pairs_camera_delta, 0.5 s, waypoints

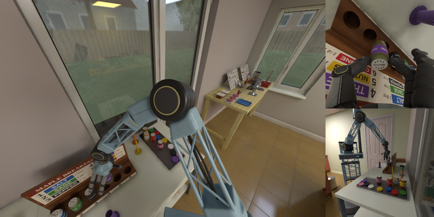R -369 425 704, -24 80 56, -17 53 -83, 48, tips 0 -38 176, 30 94 176, 0 34 178, -30 94 176. Base. Camera 929, 0 -82 -57

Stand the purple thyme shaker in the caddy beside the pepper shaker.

position x=-33 y=+35 z=+3 rotation rx=+0.0 ry=-0.7 rz=+0.0 grip=-14 thumb thumb_x=+0 thumb_y=+20 thumb_z=-5 index index_x=+0 index_y=+0 index_z=+0 middle middle_x=+0 middle_y=-29 middle_z=-9 ring ring_x=+0 ring_y=+0 ring_z=+0 | base forward=+1 left=+0 turn_left=+0.0
